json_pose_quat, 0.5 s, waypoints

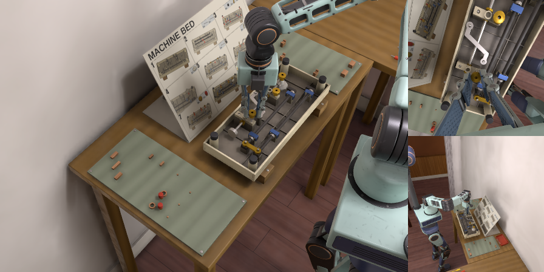R 378 -150 121, 0 0 -100, -93 -37 0, 20. Base. Camera 160 663 1093, 25 -56 -79, -92 -40 -1
{"arm": {"position": [0.378, -0.150, 0.121], "rotation": [0.000, -0.826, 0.563, 0.000], "gripper": 0.020}, "base": [0.000, 0.000, 0.000]}

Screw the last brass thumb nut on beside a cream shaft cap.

{"arm": {"position": [0.378, -0.150, 0.117], "rotation": [0.000, -0.826, 0.564, 0.000], "gripper": 0.000}}
